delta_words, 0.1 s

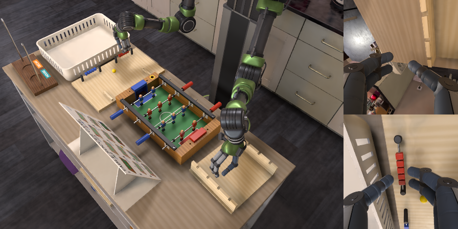R -271 1098 1354, -4 100 3, 68 5 -73, 23, tips 0 -20 145, 12 19 146, -12 20 147. L 194 1007 522, -36 81 -47, 84 50 22, 25, tips 0 21 145, 12 -21 147, -12 -21 146. Base. Camera 2056, 1 78 62, 100 -1 0

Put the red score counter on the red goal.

R down 6 tipaway 0 close 1t500500500i500500500m500500499 L right 0 open 1t500500500i500499500m500499501 B500500500
